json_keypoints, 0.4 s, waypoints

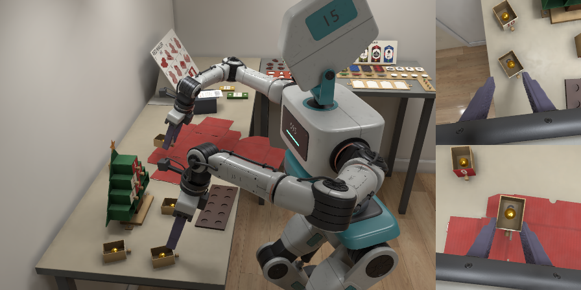R 497 -342 873, 32 -23 -92, -58 -82 0, 46. L 544 203 905, 32 -12 -94, -35 -94 0, 56. Base. Camera 587 1027 1649, -17 -85 -50, -98 21 -3
{"right": {"points": [457.9, -314.5, 982.7, 515.7, -315.2, 872.6, 477.7, -368.8, 872.6]}, "left": {"points": [505.7, 217.9, 1018.1, 530.8, 167.9, 905.4, 557.1, 239.0, 905.3]}, "base": [0.0, 0.0, 0.000]}

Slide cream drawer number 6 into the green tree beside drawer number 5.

{"right": {"points": [443.4, -163.8, 997.5, 503.7, -161.7, 889.0, 472.0, -217.0, 889.0]}, "left": {"points": [505.6, 218.0, 1017.9, 530.7, 168.0, 905.2, 557.1, 239.1, 905.0]}, "base": [-0.1, 0.0, 0.000]}
